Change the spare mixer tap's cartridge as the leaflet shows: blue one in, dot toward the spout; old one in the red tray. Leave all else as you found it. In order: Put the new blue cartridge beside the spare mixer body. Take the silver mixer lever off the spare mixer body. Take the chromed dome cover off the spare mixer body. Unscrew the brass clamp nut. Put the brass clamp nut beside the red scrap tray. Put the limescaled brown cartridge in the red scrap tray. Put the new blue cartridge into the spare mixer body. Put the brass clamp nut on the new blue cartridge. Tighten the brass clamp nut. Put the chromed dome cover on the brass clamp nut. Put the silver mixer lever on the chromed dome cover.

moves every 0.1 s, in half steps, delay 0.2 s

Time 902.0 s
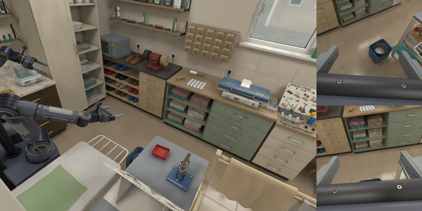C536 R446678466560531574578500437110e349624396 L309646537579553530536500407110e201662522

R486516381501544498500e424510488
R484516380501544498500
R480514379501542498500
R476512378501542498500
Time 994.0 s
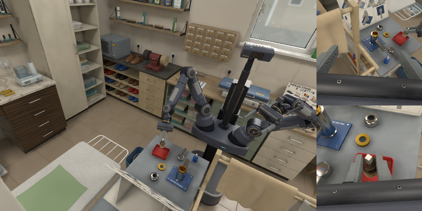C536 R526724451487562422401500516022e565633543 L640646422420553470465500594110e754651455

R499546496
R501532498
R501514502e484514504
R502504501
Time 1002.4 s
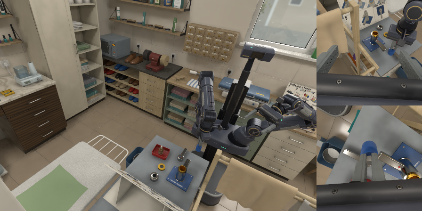C536 R585705438500600499507499400008e592625513 L640646422420553470465500594110e754651455

R471396466500522500500
R458406452500526500500
R446432438500528500500
R433462424500528500500
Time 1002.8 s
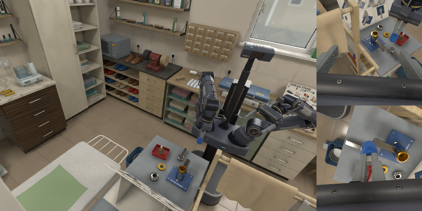C536 R580682432500600499493499400008e593625512 L640646422420553470465500594110e754651455

R429496418500528500500
R429528418500530500500
R436558429499530502500
R448584443499528502500
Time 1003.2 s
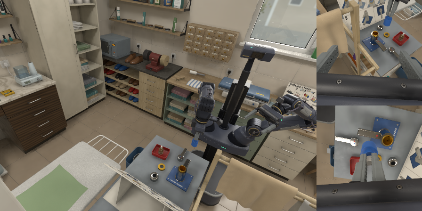C536 R569675419501600500475500403008e591635492 L640646422420553470465500594110e754651455

R464600460500524500500
R476608474500522500500
R487596488498516499500
R493572496498512501500
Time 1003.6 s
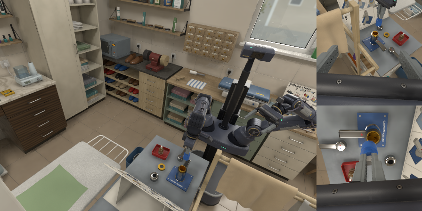C536 R557693406501600500455501411008e585649478 L640646422420553470465500594110e754651455

R498546501
R499520502
R499504504500500500500
hold
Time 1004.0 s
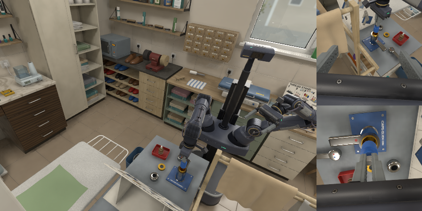C536 R556707404500600500449500414008e585649478 L640646422420553470465500594110e754651455

hold
hold
R502514501
R502530499
R502536501
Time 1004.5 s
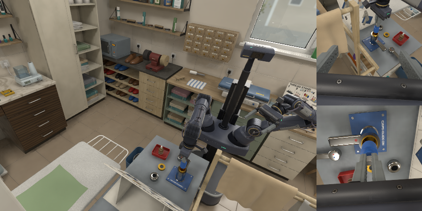C536 R556707404500600500449500414008e585649478 L640646422420553470465500594110e754651455

R501530502
R501524502
R499522502
R499522502
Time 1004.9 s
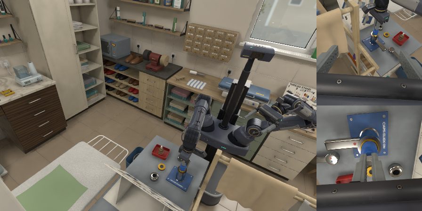C536 R556714404500600500449500414008e585650477 L640646422420553470465500594110e754651455

R499520502
R501520502
R501518502
hold
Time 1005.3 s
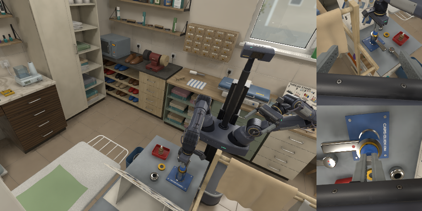C536 R556719404500600500449500414008e585651477 L640646422420553470465500594110e754651455

R499502502
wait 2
R499504502500500500540
R499504502500500500540
R499504502500500500540
R501504502500500500540
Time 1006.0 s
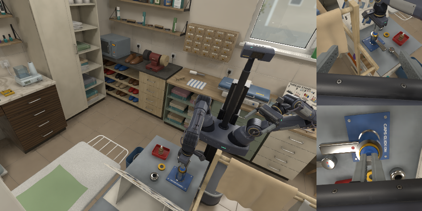C536 R556721404500600500449500414008e585651476 L640646422420553470465500594110e754651455

R501500504500500500540
R499500504500500500540
R499496502498500499529
R499498502
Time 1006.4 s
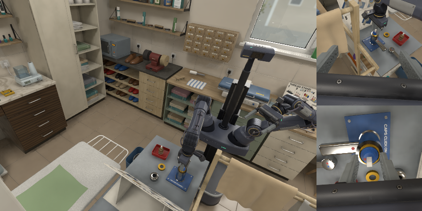C536 R557722404500600500449500414045e585651476 L640646422420553470465500594110e754651455

hold
hold
R499488502
R499470502
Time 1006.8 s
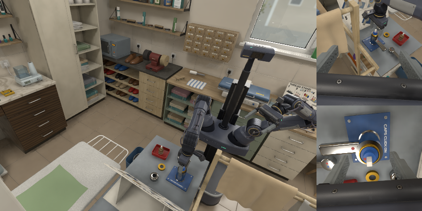C536 R557722404500600500449500414074e585651477 L640646422420553470465500594110e754651455

R489466509
R471484520
R450514533
R438542540
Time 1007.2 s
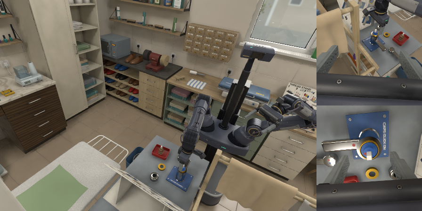C536 R555717405500600499449500414074e585650477 L640646422420553470465500594110e754651455

R430560544
R429564543
R428566545
R435560541
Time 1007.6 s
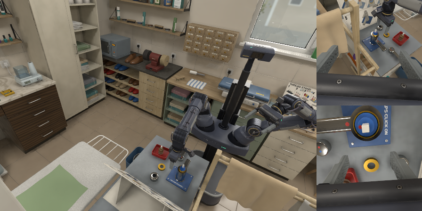C536 R544724411500600499449500414074e579650480 L640646422420553470465500594110e754651455

R445552536
R458538527
R476522518
hold
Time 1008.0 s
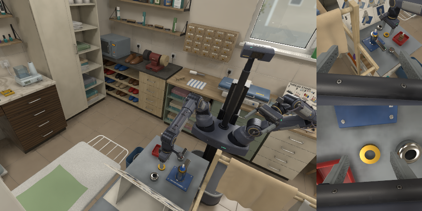C536 R530738420501600500449500414074e571653482 L640646422420553470465500594110e754651455

hold
hold
R499498502
R499500502500498500500
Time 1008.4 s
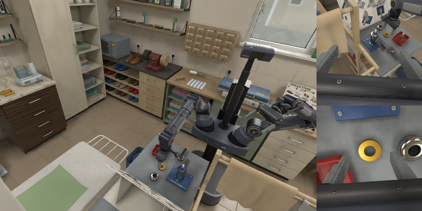C536 R528740422500600500449500414074e570654482 L640646422420553470465500594110e754651455

R498506501500484500500
R498516501500470500500
R498532501500474500500
R499544502500486500500
R499544502
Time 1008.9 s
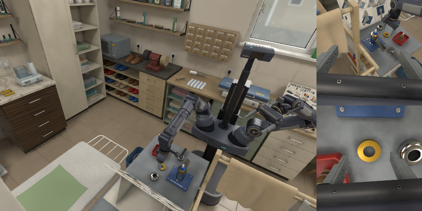C536 R527742422500600500461500408074e569655482 L640646422420553470465500594110e754651455

R499534502499498502500
R501518502
R501506502500500500500
hold
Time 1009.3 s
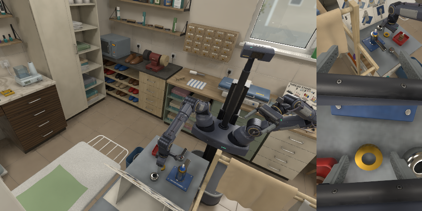C536 R527750422500600500464500407074e567658480 L640646422420553470465500594110e754651455

hold
R499498502500500500460
R499498502500500500460
R501500502500500500460
R501500502500500500460
R501498502500500500460
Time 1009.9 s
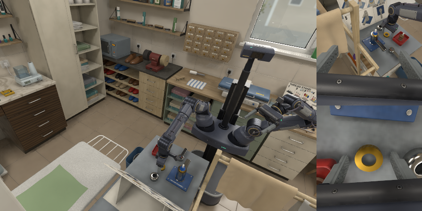C536 R527751422500600500464500407074e567659480 L640646422420553470465500594110e754651455

R499498502500500500490
R499494502500500500490
R501480502500498500490
R501460502498496499500
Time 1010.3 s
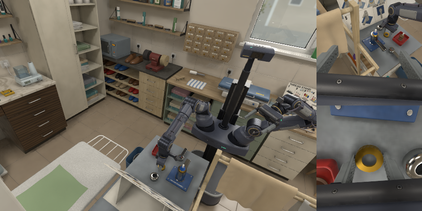C536 R527751422500600500464500407048e567659480 L640646422420553470465500594110e754651455

R504434501498486499500
R506414500500476500500
R515402492500466500500
R525402487500460500500
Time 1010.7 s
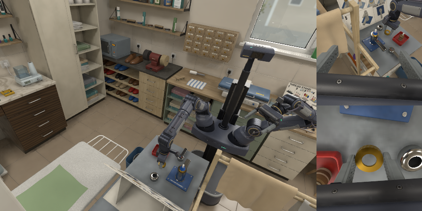C536 R527744422500600500468500405048e568655482 L640646422420553470465500594110e754651455

R538406478500454500500
R553420470500452500500
R568436462500452500500
R578450457500454500500
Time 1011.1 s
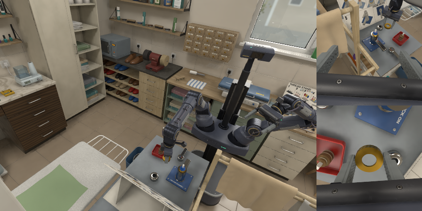C536 R533722418500600500500500400048e571650485 L640646422420553470465500594110e754651455

R580468455500460500500
R575480458500466500500
R560490468500474500500
R540494479500482500500
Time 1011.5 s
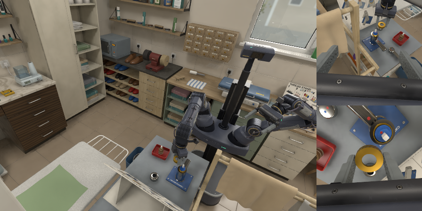C536 R549713408500600500530500405048e577649482 L640646422420553470465500594110e754651455

R519498491
R507498498
hold
hold
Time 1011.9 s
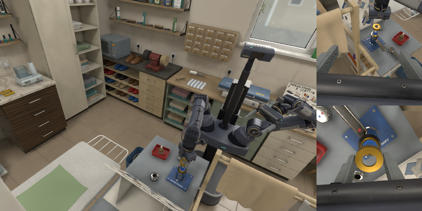C536 R556712404500600500540500409048e581651479 L640646422420553470465500594110e754651455

hold
hold
R499500504
R497500503
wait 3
